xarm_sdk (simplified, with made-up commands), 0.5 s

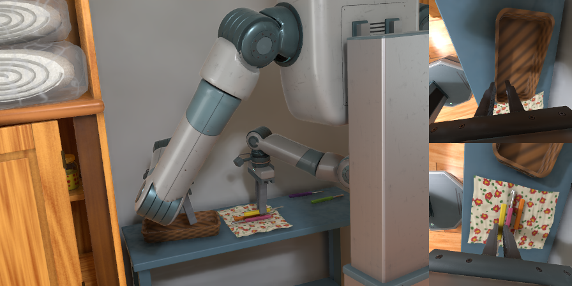R 523 -41 54, 10 -3 -99, 98 -18 11, 13. L 551 216 77, 11 -28 -95, 97 -18 17, 26. Base. Camera -785 769 650, 87 -43 -22, -46 -89 -8
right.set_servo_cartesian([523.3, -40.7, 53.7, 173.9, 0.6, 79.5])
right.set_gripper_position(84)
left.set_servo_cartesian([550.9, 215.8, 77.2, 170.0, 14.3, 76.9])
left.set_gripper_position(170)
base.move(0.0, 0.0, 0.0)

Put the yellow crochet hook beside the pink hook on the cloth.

right.set_servo_cartesian([525.9, -20.1, 16.5, 180.1, 0.5, 77.9])
right.set_gripper_position(0)
left.set_servo_cartesian([551.1, 215.3, 77.3, 170.1, 14.2, 76.9])
base.move(0.2, 0.1, 0.0)
